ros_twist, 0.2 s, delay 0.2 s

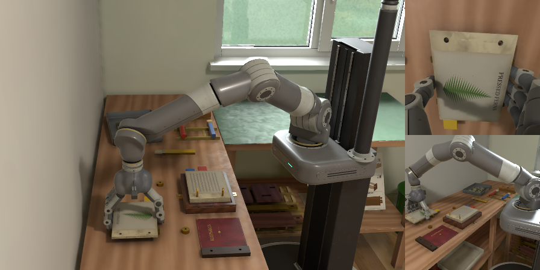R 713 141 31, 0 0 -100, 98 -19 0, 130, tips 0 -80 176, 30 74 178, 0 73 178, -30 73 178. Base. Camera 918 1412 913, -28 -86 -42, -95 30 3

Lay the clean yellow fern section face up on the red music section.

twist: {linear: {x: 0.001, y: -0.001, z: 0.095}, angular: {x: 0.00, y: 0.00, z: 0.00}}
gripper: {position: 0.116}
thumb: {thumb_x: 0.000, thumb_y: 0.000, thumb_z: 0.000}
index: {index_x: 0.000, index_y: 0.000, index_z: 0.000}
middle: {middle_x: 0.000, middle_y: 0.000, middle_z: 0.000}
ring: {ring_x: 0.000, ring_y: 0.000, ring_z: 0.000}
cmd_vel: {linear: {x: 0.000, y: 0.000}, angular: {z: 0.00}}
